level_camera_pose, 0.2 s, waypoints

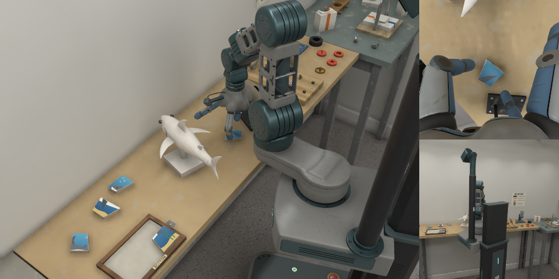R 73 1006 1169, 0 100 -1, 28 1 96, 77, tips 0 -48 157, 124 0 138, 0 48 157, -124 0 138. Base. Camera 1058, 0 67 74, 100 1 0
R518751542500600499528501596077t500500500i500500500m500500500r500500500 B500500500

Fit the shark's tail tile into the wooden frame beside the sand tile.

R519753543500600500528500596077m500501500
